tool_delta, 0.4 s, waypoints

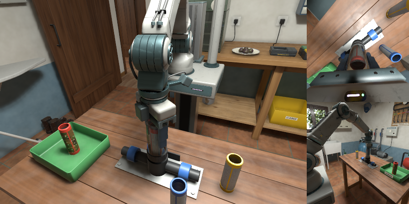R -9 320 342, 0 100 0, 51 0 -86, 53. Base. Camera 457, -3 53 85, 100 5 0

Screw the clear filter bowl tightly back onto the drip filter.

R500500500500500600490 B500500500
